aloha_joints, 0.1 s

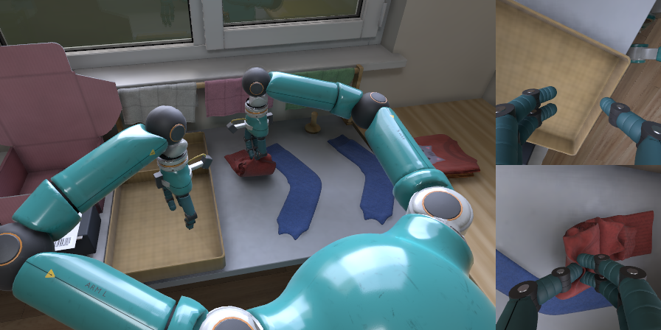R joints 125 55 -67 84 97 -103 67, 580 -125 87, -2 -1 -100, 99 -15 -1, 0, tips 0 -4 141, 12 6 144, -12 7 144. L joints 135 74 -70 115 -66 100 -105, 446 159 138, -1 0 -100, -100 0 1, 52, tips 0 35 145, 12 -34 146, -12 -34 147. Torso joints 262. Base. Camera -66 301 721, 64 -39 -65, -52 -85 0
[2.352, 1.293, -1.221, 2.014, -1.156, 1.743, -1.837, 0.41, 0.000, 0.035, 0.145, 0.012, -0.034, 0.146, -0.012, -0.034, 0.147, 2.180, 0.963, -1.162, 1.470, 1.694, -1.802, 1.173, 0.00, 0.000, -0.004, 0.141, 0.012, 0.006, 0.144, -0.012, 0.007, 0.144, 0.262, 0.000, 0.000, 0.000]

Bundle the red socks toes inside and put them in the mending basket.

[2.352, 1.293, -1.221, 2.014, -1.155, 1.743, -1.837, 0.41, 0.000, 0.035, 0.145, 0.012, -0.034, 0.146, -0.012, -0.034, 0.147, 2.199, 0.911, -1.169, 1.329, 1.680, -1.827, 1.045, 0.00, 0.000, 0.017, 0.128, 0.012, -0.011, 0.134, -0.012, -0.012, 0.134, 0.262, 0.000, 0.000, 0.000]
